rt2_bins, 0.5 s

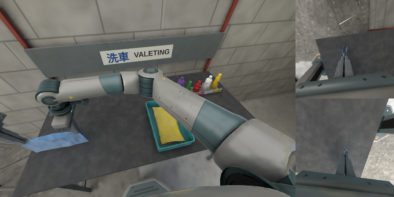R 455 279 162, 0 14 -99, -100 -3 0, 3. L 449 512 162, 1 -14 -99, 100 3 1, 3. Base. Head -12 48. Camera 132 -11 685, 65 -14 -74, -21 -98 0

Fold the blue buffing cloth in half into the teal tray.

0 138 52 143 127 128 137 243 130 52 144 128 128 137 243 128 128 128 128 128
